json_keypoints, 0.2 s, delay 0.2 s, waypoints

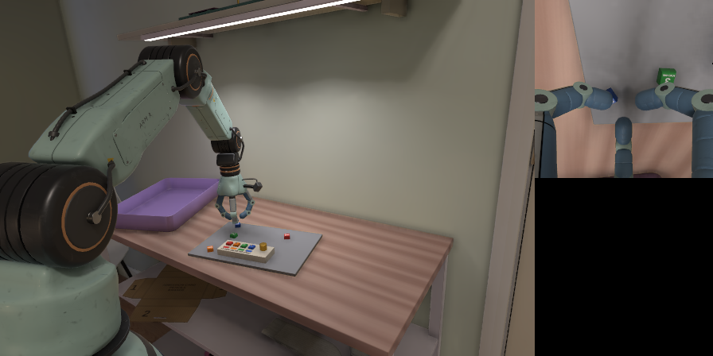R 551 252 40, 0 -2 -100, -94 35 -1, 26, tips 0 -21 133, 18 10 132, -18 10 133. Base. Camera -174 -452 476, 75 59 -29, 60 -80 -7
{"arm": {"points": [551.3, 253.8, 160.4, 572.7, 243.7, 40.5, 529.9, 259.9, 40.3], "thumb": [0.0, -20.9, 132.8], "index": [17.9, 10.4, 132.2], "middle": [-18.3, 10.3, 132.7]}, "base": [0.0, 0.0, 0.000]}

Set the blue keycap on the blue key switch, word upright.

{"arm": {"points": [566.8, 264.0, 156.4, 589.3, 254.5, 36.8, 547.1, 270.6, 36.1], "thumb": [0.0, -21.1, 132.0], "index": [18.1, 10.4, 132.2], "middle": [-18.2, 10.2, 132.4]}, "base": [-0.7, 0.0, 0.000]}
